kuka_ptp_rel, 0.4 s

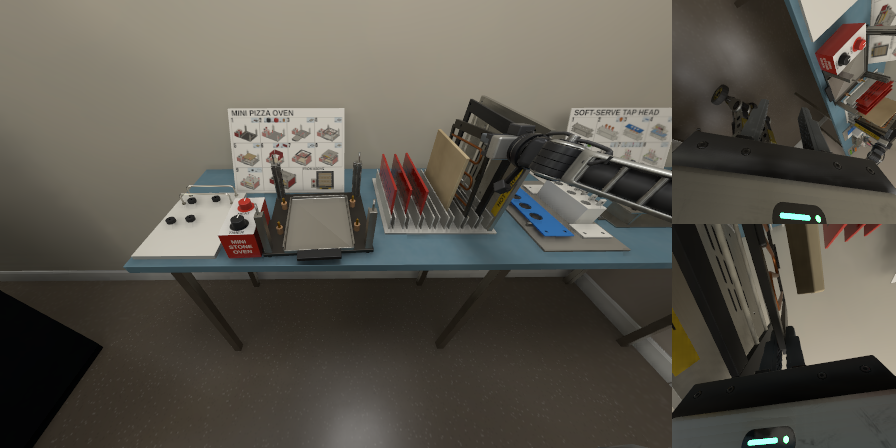R joints 72 73 -77 86 11 -22 -103, 640 -483 1124, 97 -14 -18, 14 99 0, 7. L joints 82 107 -65 112 -60 83 -137, 323 415 1135, 31 -40 -86, 48 -72 50, 43. Torso joints 466. Base. Head -8 42. Camera 123 -12 1345, 74 -10 -67, -14 -99 0

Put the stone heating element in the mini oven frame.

R: PTP_REL {A1 20.92, A2 -1.18, A3 -10.77, A4 -2.25, A5 42.00, A6 -12.33, A7 -36.54}
R: GRIP(0.0)
L: PTP_REL {A1 0.01, A2 0.08, A3 -0.03, A4 0.01, A5 0.04, A6 -0.01, A7 -0.08}
